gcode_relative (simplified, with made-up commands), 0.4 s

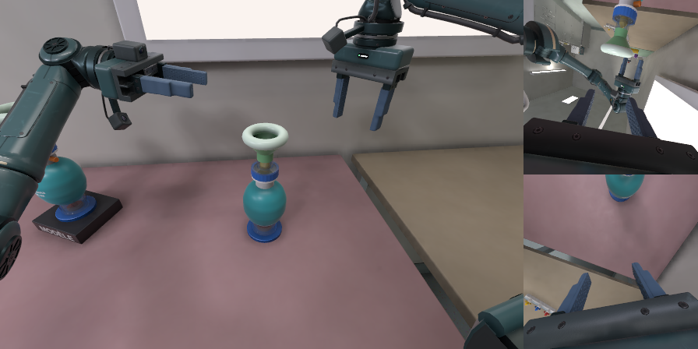R 471 -324 249, 0 -1 -100, 92 40 -1, 68. L 522 -40 319, -45 -89 -10, 89 -45 1, 52. Base. Camera 112 -26 432, 77 -24 -59, -30 -95 0

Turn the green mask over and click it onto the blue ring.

T2 G91 G1 X3.6 Y7.2 Z6.9
